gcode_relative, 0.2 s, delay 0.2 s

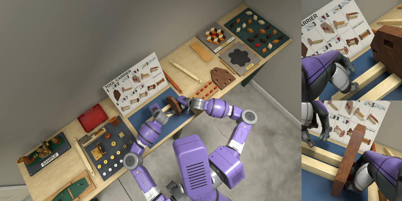R 526 -269 39, 0 26 -97, 100 -5 -2, 10, tips 15 29 124, 16 64 125, 7 44 65, -10 42 58. L 577 -127 81, -4 -9 -100, -99 11 3, 30, tips 15 -24 124, 24 -69 125, 6 -70 125, -10 -40 67. Base. Camera 224 85 1349, 33 -16 -93, -60 -80 -8

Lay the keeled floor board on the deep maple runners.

T1 G91 G1 X0.0 Y-2.6 Z5.5 A0.0 B0.0 C0.0 S14.4
T1 M100 (ring) 0.0 0.1 1.0
